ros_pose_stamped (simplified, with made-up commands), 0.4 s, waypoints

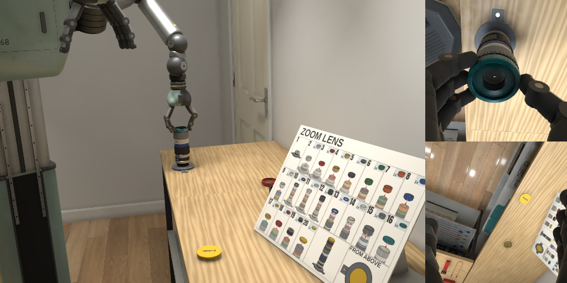R 515 45 1348, 0 0 -100, 0 100 0, 126, tips 0 -75 145, 23 74 147, 0 74 147, -23 74 147. L 86 553 1012, 0 0 -100, 48 88 0, 50, tips 0 32 145, 23 -28 146, 0 -36 147, -23 -29 146. Base. Camera 1449 -395 1363, -76 61 -24, 64 77 -5
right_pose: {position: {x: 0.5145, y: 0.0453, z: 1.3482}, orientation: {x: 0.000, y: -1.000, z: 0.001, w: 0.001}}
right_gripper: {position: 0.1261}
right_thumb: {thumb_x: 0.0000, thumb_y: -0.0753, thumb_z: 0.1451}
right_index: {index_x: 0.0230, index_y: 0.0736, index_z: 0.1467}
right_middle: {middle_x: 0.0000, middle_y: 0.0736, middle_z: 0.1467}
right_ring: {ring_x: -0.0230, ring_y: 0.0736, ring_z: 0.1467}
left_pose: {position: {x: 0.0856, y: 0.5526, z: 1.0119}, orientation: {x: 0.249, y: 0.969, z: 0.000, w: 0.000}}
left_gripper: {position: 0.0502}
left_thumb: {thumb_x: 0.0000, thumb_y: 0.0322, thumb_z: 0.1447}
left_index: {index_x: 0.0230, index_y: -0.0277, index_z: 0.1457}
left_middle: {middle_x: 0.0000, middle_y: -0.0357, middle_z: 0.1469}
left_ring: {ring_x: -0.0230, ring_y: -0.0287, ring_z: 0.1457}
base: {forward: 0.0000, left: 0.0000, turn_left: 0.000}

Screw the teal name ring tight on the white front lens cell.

right_pose: {position: {x: 0.5147, y: 0.0452, z: 1.3481}, orientation: {x: 0.000, y: -1.000, z: 0.001, w: 0.001}}
left_pose: {position: {x: 0.0865, y: 0.5512, z: 1.0118}, orientation: {x: 0.621, y: 0.784, z: -0.003, w: 0.001}}
left_gripper: {position: 0.0353}
left_thumb: {thumb_x: 0.0000, thumb_y: 0.0171, thumb_z: 0.1414}
left_index: {index_x: 0.0230, index_y: -0.0245, index_z: 0.1450}
left_middle: {middle_x: 0.0000, middle_y: -0.0217, middle_z: 0.1446}
left_ring: {ring_x: -0.0230, ring_y: -0.0240, ring_z: 0.1448}
base: {forward: 0.0001, left: 0.0000, turn_left: 0.000}
